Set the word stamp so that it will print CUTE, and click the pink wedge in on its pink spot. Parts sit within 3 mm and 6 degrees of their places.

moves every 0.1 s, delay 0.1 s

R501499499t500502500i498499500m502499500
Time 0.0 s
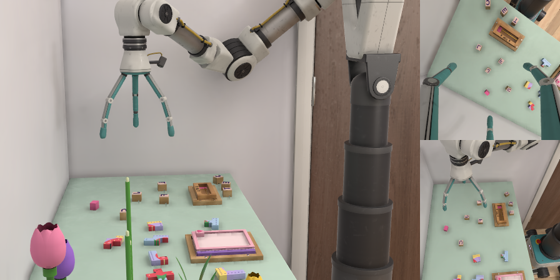C511 R455568622500600500515500401175t500404700i583548700m417548700e520526679

Rt500508500i493496501m507496501
Rt500526505i476486506m524486506
Rt500529506i473484507m527484507
Rt500528504i473484505m527484505
Rt500519500i472484502m528484502
Rt500513499i472484500m528484500
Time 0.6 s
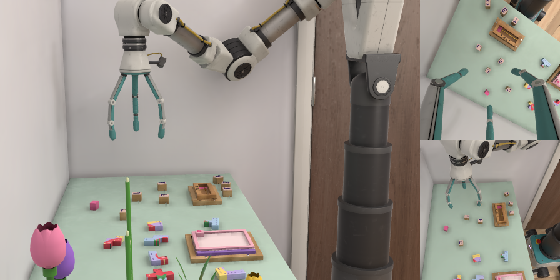C511 R455568622500600500515500401106t500439705i551529707m449529707e520526679

Rt500512498i473485498m527485498
Rt500511497i480489496m520489496
Rt500510496i486492495m514492495
Rt500508497i490494495m510494495
hold
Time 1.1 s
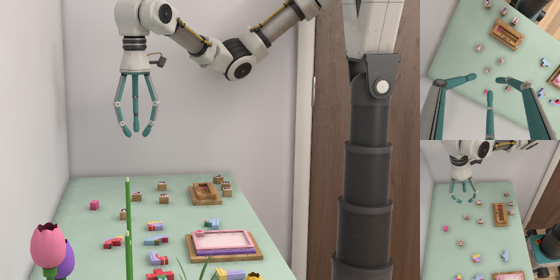C511 R455568622500600500515500401039t500459701i516509702m484509702e520526679

hold
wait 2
R502498499
R503497499
hold
R502498499
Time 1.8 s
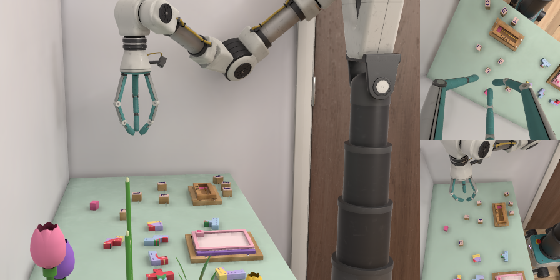C511 R455567622500600500515500401031t500462700i512507700m488507700e520526679

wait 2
B500501499
B501506496
B504516491
B507527484
B510538477
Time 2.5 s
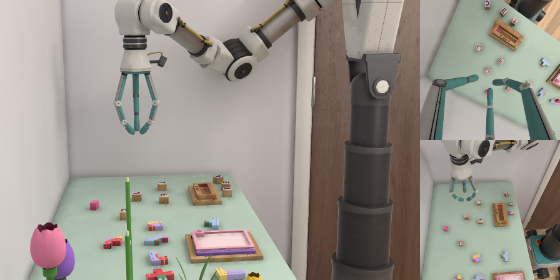C511 R455567622500600499513499401031t500462700i512507700m488507700e521526674

B512546472
B514554468
B515559464
B517562461
B518564459
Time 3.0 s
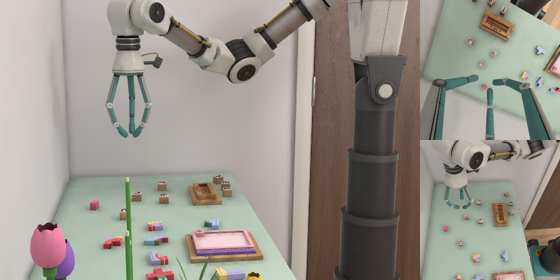C511 R451567610500600500502500400031t500462700i512507700m488507700e523526654

B518565459
B518564460
B517561462
B515557465
B513550469
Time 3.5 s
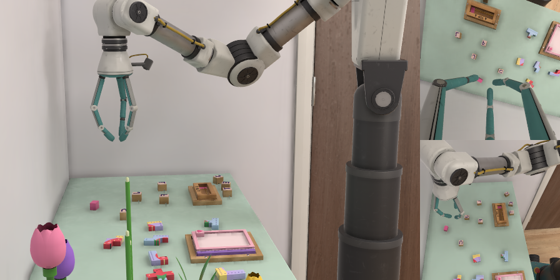C511 R444567598500600500487500401031t500462700i512507700m488507700e522526633

B511542474
B509533480
B506523486
B503512492
hold
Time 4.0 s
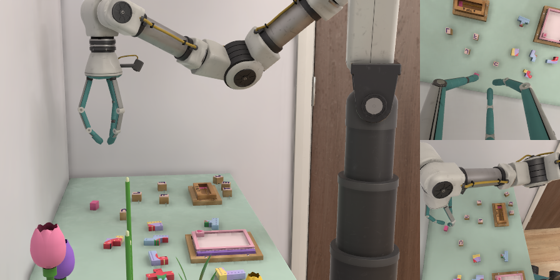C511 R440567591501600500479500402031t500462700i512507700m488507700e521526623

hold
hold
hold
hold
hold
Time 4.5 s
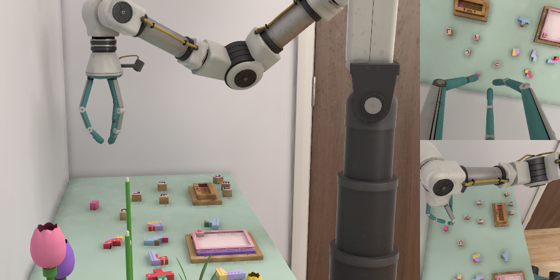C511 R441567593500600500479500402031t500462700i512507700m488507700e521526623

R507504502500508500500e505502508 B500500500
R515509509500515500500e513505519
R528515522500524500500e525507536
R540517532500528500500e536505552
R551519542500532500500e547499567
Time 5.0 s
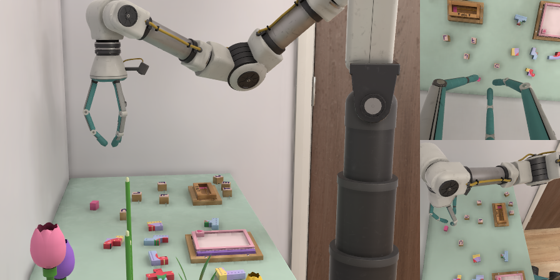C511 R445571597500600500463500407031t500462700i512507700m488507700e528528632

R560520547500535500500e556490577
R565521551500536500500e562480581
R568522552499536500500e568481572
R569523552499535499500e573486558
R568524552499535499500
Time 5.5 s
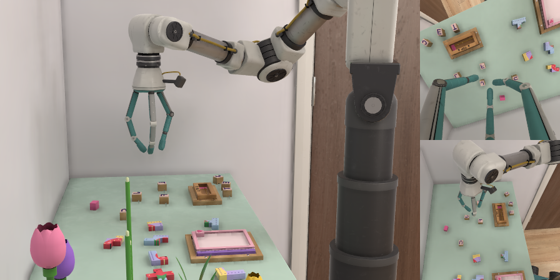C511 R469580617499600500424499435031t500462700i512507700m488507700e553523661

R567524552500535499500
R566526552500535499500
R565529551500536500500
R562533549500536500500
R554535543501534500500
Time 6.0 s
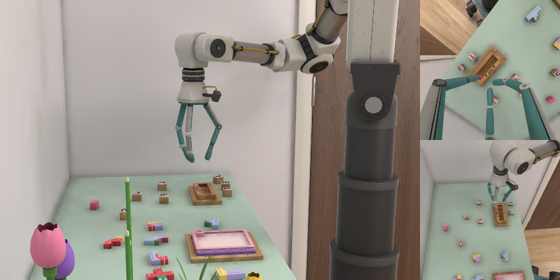C511 R496591639500600500402499480031t500462700i512507700m488507700e584518675

R543535534501530500500
R528530522501523499500
R516523511500515500500
R507513504500508500500
hold
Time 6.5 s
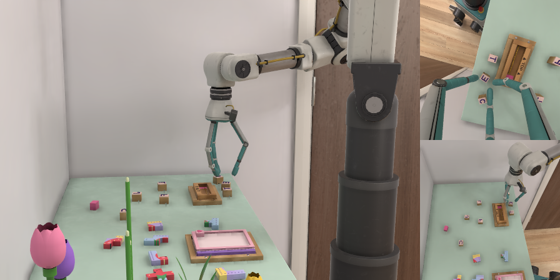C511 R510604650500600500401500514030t500462700i512507700m488507700e596515677

R501501499
hold
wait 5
R500500497
R500502496500501500500
R500507496
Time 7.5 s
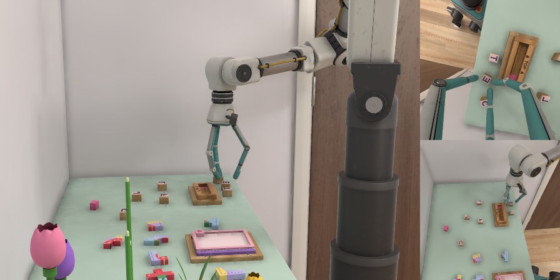C511 R510605650500600500401500516030t500462700i512507700m488507700e596515676

R500512497
R501513498
R501511499
R501506499
hold
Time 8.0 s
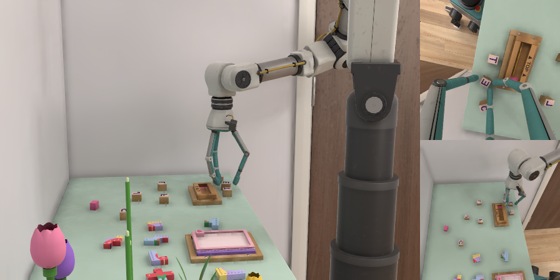C511 R510609650500600500401500517030t500462700i512507700m488507700e596518675

hold
hold
Rt500514500i494497500m506497500
hold
hold
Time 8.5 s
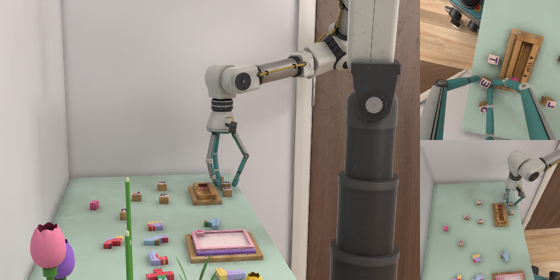C511 R510610650500600500401500517019t500471700i508505700m492505700e596518675

Rt500507499i496497499m504497499
Rt500510498i495494498m505494498
Rt500513497i494492497m506492497
Rt500515496i494490496m506490496
Rt500517495i494488495m506488495
Rt500519494i494486494m506486494
hold
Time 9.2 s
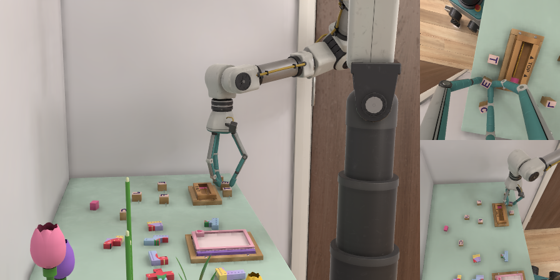C511 R510610650500600500401500517015t500473700i505505700m495505700e596518675

hold
hold
R501488499
R500477497501499500500
R495465487501496501500
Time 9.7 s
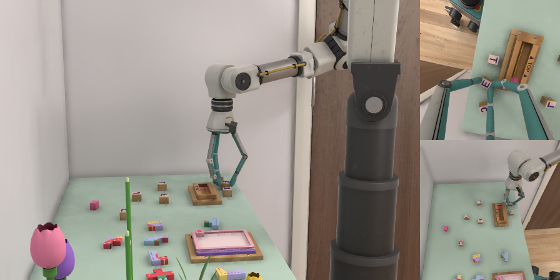C511 R510608650500600500401500517014t500473700i505504699m495504699e596517675

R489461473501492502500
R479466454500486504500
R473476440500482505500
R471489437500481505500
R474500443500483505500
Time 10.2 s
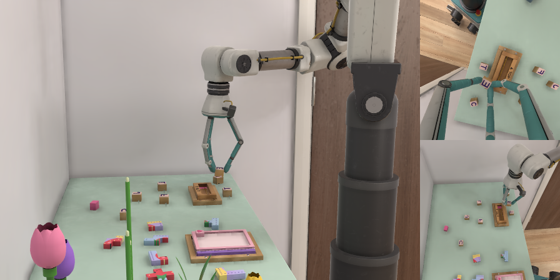C511 R503596636495600500400495502014t500473700i505504699m495504699e588522672

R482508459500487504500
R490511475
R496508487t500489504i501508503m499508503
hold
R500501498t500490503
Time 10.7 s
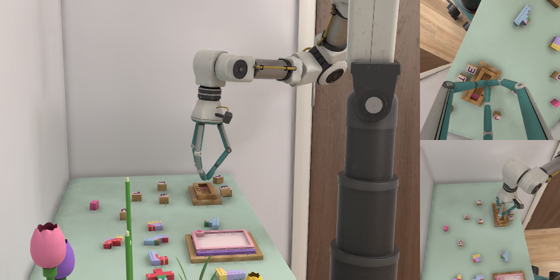C511 R497599622492600499401492488007t500482698i506499698m494499698e583528667

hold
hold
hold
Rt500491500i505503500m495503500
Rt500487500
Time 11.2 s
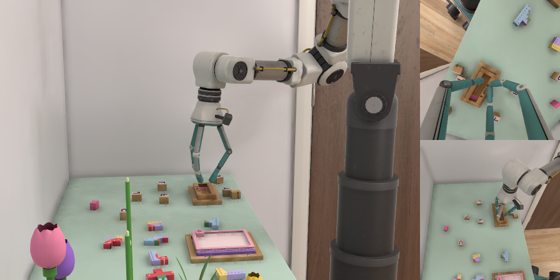C511 R497600622491600499401491488013t500475700i506503700m494503700e583528667

hold
hold
hold
Rt500499500
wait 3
R503495499501507500500
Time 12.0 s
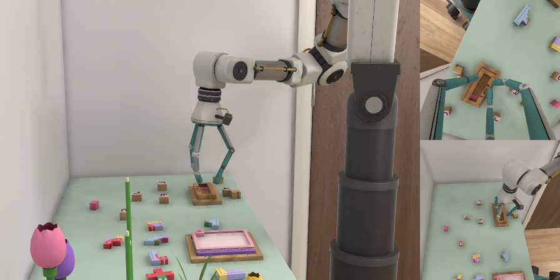C511 R497600622491600499401491488029t500462700i511506700m489506700e583528667

R505491500502515500500
R508490500502527499500
R511491501503537498500
R514493502503547497500
R515494504504554497500
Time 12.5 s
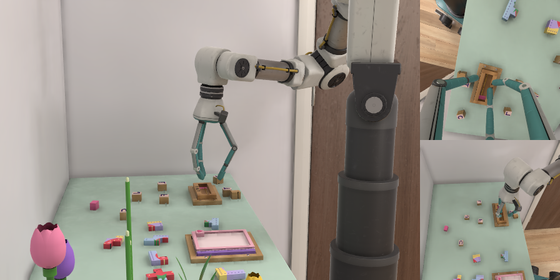C511 R500597623494600505403493524029t500462700i511506700m489506700e584532663

R516495504504558496500e501515484
R516496505504559495500e494501498
R516498505503560495500e490487513
R515499507502560494500e489477523
R515500507501561494500e492471528
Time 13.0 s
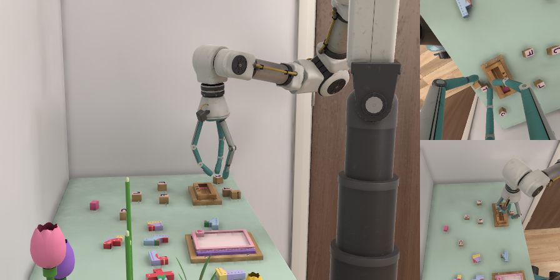C511 R507596626507599509451495587029t500462700i511506700m489506700e582533662

R516500508500561494500e499477522
R517501508499561495500e511488512
R518502508498561495500e521499503
R518504508497561495500e529503499
R518505508496560496500
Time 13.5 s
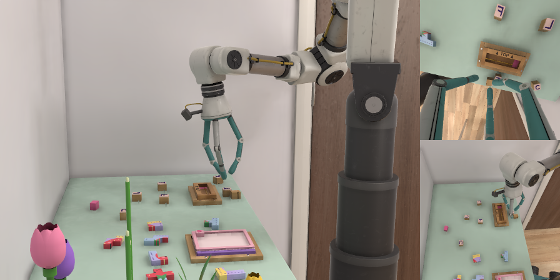C511 R514597629518598497533497595029t500462700i511506700m489506700e586529666

R516506507496553497500
R515506506497546498500e536510489
R512506505497541499500e536530465
R512509505497539499500e535551434
R513513505497538499500e530561410
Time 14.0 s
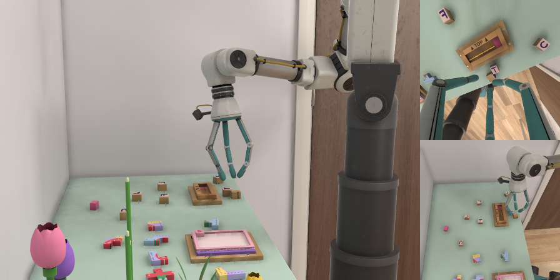C511 R518599631512597480584500554029t500462700i511506700m489506700e600537657

R514516504498532498500e521549418
R512516503499522498500e513531441
R508512502500512499500
hold
hold
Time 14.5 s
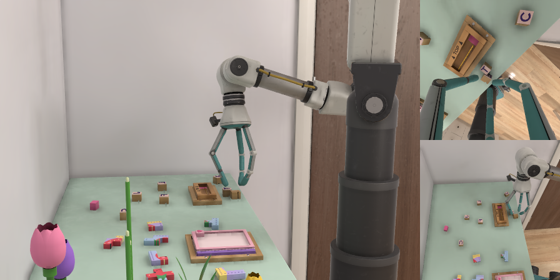C511 R522605632507596474596500526029t500462700i511506700m489506700e606550634

hold
hold
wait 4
R501507498500503500500e501503492
R501514497500506500500e502506485
R501517497500506500500e502506485
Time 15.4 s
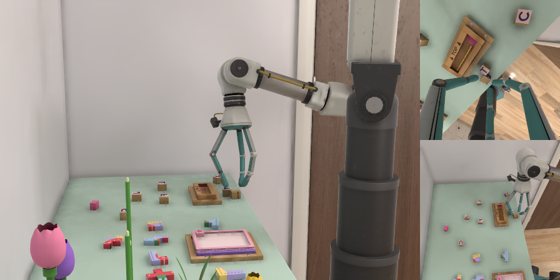C511 R522606632506597475597500525029t500462700i511506700m489506700e606551632

R501513498
hold
R501503499
hold
hold
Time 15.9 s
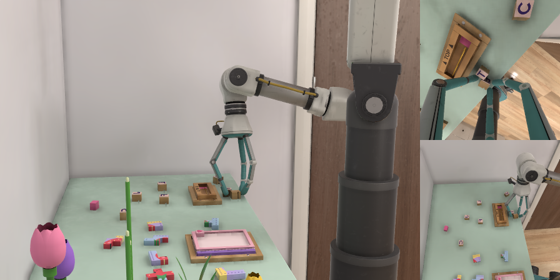C511 R522611632505597474598500521029t500462700i511506700m489506700e607552629

hold
R500492499
R500485499
R500476499e494503496
R501471499e491504492
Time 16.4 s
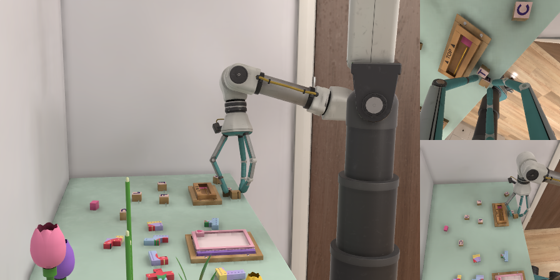C511 R522607632505597475598500521029t500462700i511506700m489506700e606552629

R501474499
R501480500
hold
R501494500
hold
